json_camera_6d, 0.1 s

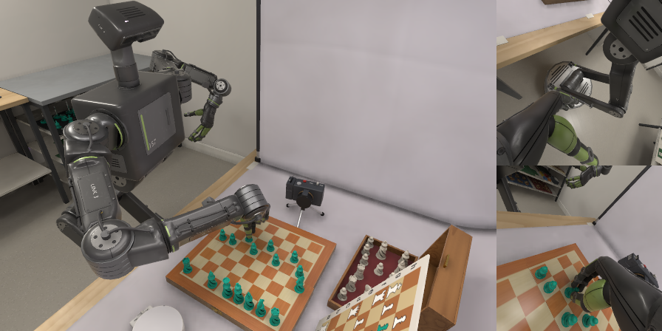R 5 187 895, 3 84 55, 9 -55 83, 4, tips 15 35 125, 24 54 125, 7 55 126, -10 41 60, -22 40 54. L -258 -170 1363, -86 36 35, -25 -92 31, 96, tips 15 12 123, 21 -106 124, 4 -106 125, -13 -107 122, -28 -104 102. Base. Camera 1453, -1 -84 -55
{"right": {"position": [0.005, 0.187, 0.895], "rotation": [-0.995, -0.028, 0.091, 0.091, -0.547, 0.832], "gripper": 0.004, "thumb": [0.015, 0.035, 0.125], "index": [0.024, 0.054, 0.125], "middle": [0.007, 0.055, 0.126], "ring": [-0.010, 0.041, 0.060], "little": [-0.022, 0.040, 0.054]}, "left": {"position": [-0.258, -0.170, 1.363], "rotation": [-0.437, -0.181, -0.881, -0.251, -0.916, 0.313], "gripper": 0.096, "thumb": [0.015, 0.012, 0.123], "index": [0.021, -0.106, 0.124], "middle": [0.004, -0.106, 0.125], "ring": [-0.013, -0.107, 0.122], "little": [-0.028, -0.104, 0.102]}, "base": [0.000, 0.000, 0.000]}

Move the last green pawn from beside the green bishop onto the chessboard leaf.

{"right": {"position": [0.005, 0.187, 0.895], "rotation": [-0.995, -0.028, 0.091, 0.092, -0.546, 0.833], "gripper": 0.012, "thumb": [0.015, 0.031, 0.125], "index": [0.024, 0.060, 0.125], "middle": [0.007, 0.060, 0.126], "ring": [-0.010, 0.042, 0.059], "little": [-0.021, 0.040, 0.054]}, "left": {"position": [-0.257, -0.170, 1.363], "rotation": [-0.436, -0.182, -0.881, -0.251, -0.916, 0.313], "gripper": 0.096, "thumb": [0.015, 0.012, 0.123], "index": [0.021, -0.106, 0.124], "middle": [0.004, -0.106, 0.125], "ring": [-0.013, -0.107, 0.122], "little": [-0.028, -0.104, 0.102]}, "base": [0.000, 0.000, 0.000]}
